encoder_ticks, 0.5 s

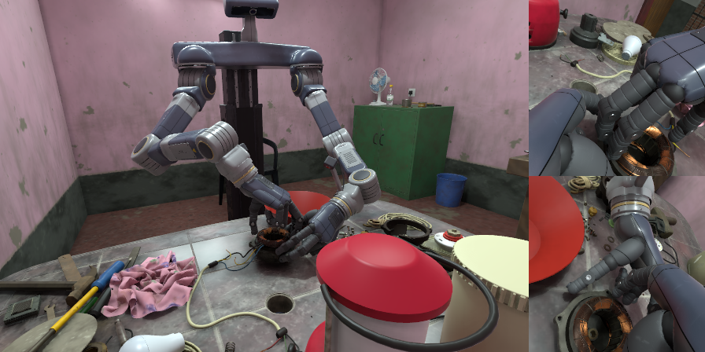R joints 41 52 -66 77 70 -71 -39, 553 -145 64, -1 0 -100, 51 86 0, 74, tips 15 2 124, 23 91 126, 6 91 125, -10 40 66, -21 39 59. L joints -2 49 -36 34 95 -56 -20, 569 -122 41, -45 -72 -53, -85 53 -1, 96, tips 15 12 123, 24 -105 124, 6 -106 125, -10 -40 67, -21 -39 59. Torso joints 497. Camera 1085 -375 369, -89 35 -29, 38 93 -3
2518,2643,1301,2919,2840,1244,1607,74,15,2,124,23,91,126,6,91,125,-10,40,66,-21,39,59,2021,2601,1637,2431,3129,1406,1822,96,15,12,123,24,-105,124,6,-106,125,-10,-40,67,-21,-39,59,497

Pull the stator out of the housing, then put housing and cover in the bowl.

2523,2632,1285,2908,2839,1270,1593,74,15,2,124,23,91,126,6,91,125,-10,41,65,-21,40,59,1997,2595,1647,2408,3137,1423,1800,96,15,12,123,24,-106,124,5,-106,125,-10,-41,66,-21,-39,59,497
